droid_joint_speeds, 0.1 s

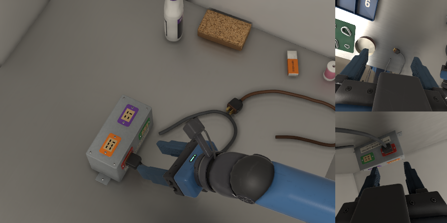R joints 7 -3 82 -4 -25 -163, 580 -287 120, 80 -13 -58, 27 95 16, 54. L joints -26 33 72 0 -105 26, 570 -23 249, 0 0 -100, 0 -100 0, 94. Torso joints 845. Camera 428 58 1095, 15 -41 -90, -95 -30 -2

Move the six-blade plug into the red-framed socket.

done
